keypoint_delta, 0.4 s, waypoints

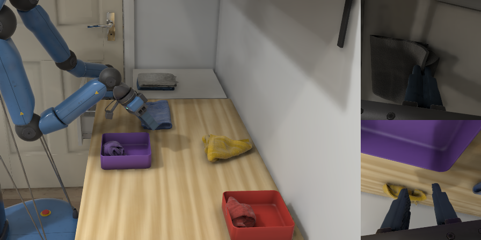R -79 707 1444, 62 78 7, -43 26 86, 37. L -339 990 2121, 4 94 -35, -18 35 92, 4. Base. Camera 1590, 1 43 90, 100 -3 0

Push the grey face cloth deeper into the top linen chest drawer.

R500500500 L504505493498504508501491480 B500500500
